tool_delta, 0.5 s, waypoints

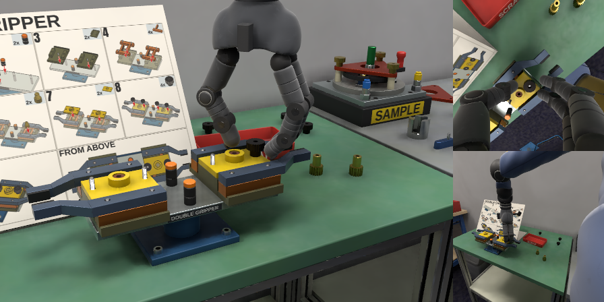R 37 241 645, 0 100 0, 94 0 -35, 39, tips 0 -32 176, 15 30 178, -15 29 178. Camera 362, 0 38 93, 100 0 0

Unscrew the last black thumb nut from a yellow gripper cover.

R502500496481496548502t500499501i500501500m500503500
